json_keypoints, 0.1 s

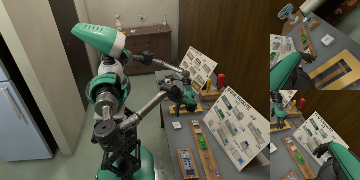R 412 -252 317, 1 0 -100, 91 41 1, 66, tips 16 6 125, 23 87 126, 6 87 126, -10 40 66, -21 39 60. L 507 115 77, -1 1 -100, -1 100 1, 96, tips 15 12 123, 24 -105 124, 7 -106 125, -10 -40 66, -22 -39 60. Base. Camera 227 -1005 993, -6 83 -56, 99 1 -10
{"right": {"points": [411.1, -252.1, 436.5, 372.7, -269.9, 316.3, 451.2, -234.4, 316.8], "thumb": [15.7, 5.8, 124.6], "index": [23.4, 87.0, 125.7], "middle": [6.5, 86.8, 125.7], "ring": [-9.7, 40.4, 65.8], "little": [-21.2, 39.0, 59.5]}, "left": {"points": [507.6, 113.3, 196.7, 506.2, 172.7, 77.4, 507.1, 56.7, 76.1], "thumb": [14.9, 12.4, 122.9], "index": [24.1, -105.4, 124.0], "middle": [6.6, -106.1, 125.2], "ring": [-9.9, -40.2, 66.0], "little": [-21.5, -38.7, 59.7]}, "base": [0.0, 0.0, 0.000]}

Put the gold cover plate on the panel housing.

{"right": {"points": [411.3, -252.2, 436.3, 372.7, -270.1, 316.0, 451.4, -234.5, 316.5], "thumb": [16.2, 5.9, 124.6], "index": [23.3, 87.4, 125.7], "middle": [6.4, 87.0, 125.7], "ring": [-9.8, 40.3, 65.5], "little": [-21.0, 39.0, 59.6]}, "left": {"points": [506.6, 113.1, 176.7, 505.2, 172.6, 57.4, 506.2, 56.6, 56.0], "thumb": [15.0, 12.3, 122.9], "index": [24.1, -105.1, 124.3], "middle": [6.6, -106.3, 125.1], "ring": [-10.0, -40.2, 65.6], "little": [-21.3, -38.6, 59.7]}, "base": [0.0, 0.1, 0.000]}
